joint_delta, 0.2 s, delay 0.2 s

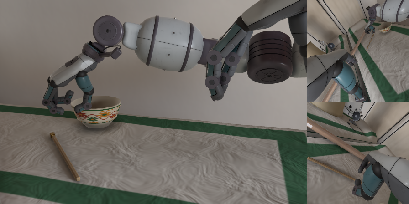R joints 130 4 -50 30 57 -64 -20, 1163 -39 103, 8 -8 -99, 82 58 2, 12, tips 24 35 134, 26 81 135, 9 54 92. L joints 140 65 -61 133 78 -97 64, 661 232 266, 0 0 -100, -100 0 0, 119, tips 22 14 152, 30 -130 154, 6 -130 154. Torso joints 59. Camera 688 724 375, 28 -92 -27, -96 -29 0

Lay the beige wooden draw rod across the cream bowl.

R487440523404512543469501t500499500i500500500m500500500
